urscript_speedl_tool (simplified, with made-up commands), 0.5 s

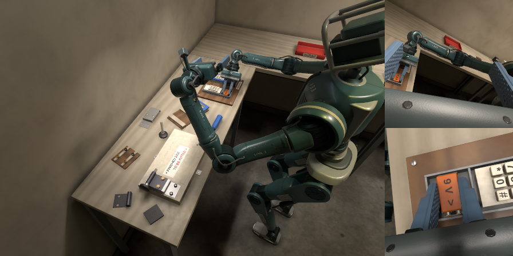R 186 858 1068, -26 76 -60, -92 0 40, 25. L 69 469 772, 51 7 85, 82 -33 -47, 110. Base. Camera 894, -1 74 68, 100 1 0

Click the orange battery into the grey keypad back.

right: speedl(in_tool([-0.001, -0.002, -0.001, 0.00, -0.01, -0.01]), a=5)
right: rq_move(163)
left: speedl(in_tool([0.000, 0.000, 0.000, 0.00, 0.00, 0.00]), a=5)
left: rq_move(0)
set_base([0.000, 0.000, 0.000])
